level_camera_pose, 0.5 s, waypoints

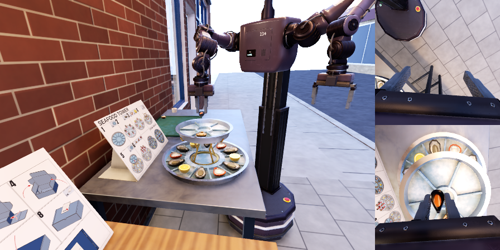R 56 234 876, 0 100 0, 96 0 -29, 27. L 581 205 783, 0 100 0, 61 0 -79, 110. Base. Camera 482, -2 33 95, 100 5 0
R514558469500600500596500471027 L645551446500600500561500421110 B500500500

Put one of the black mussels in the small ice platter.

R514558469500600500596500471022 B460426553
